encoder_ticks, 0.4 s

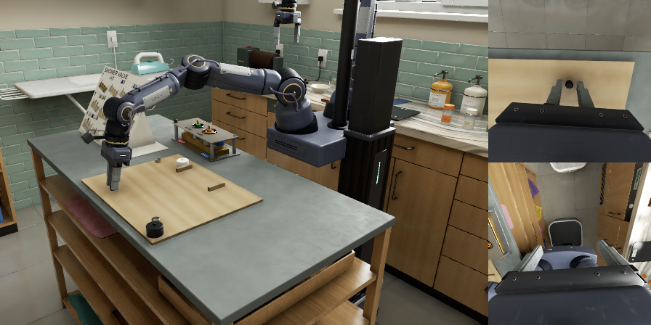R joints -41 10 -4 90 -15 92 39, 348 -80 367, 0 0 -100, 0 -100 0, 110. L joints 60 62 -70 44 64 67 -17, 153 842 28, 2 20 -98, 100 -7 0, 29. Torso joints 562. Base. Camera -947 1272 563, 70 -60 -38, -65 -76 1
1576,2164,2008,3075,1877,3097,2492,110,2729,2751,1251,2553,2776,2808,1860,29,562,0,0,2048

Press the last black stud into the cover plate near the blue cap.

1576,2164,2008,3075,1877,3097,2492,110,2729,2753,1252,2552,2776,2806,1861,8,562,0,0,2048
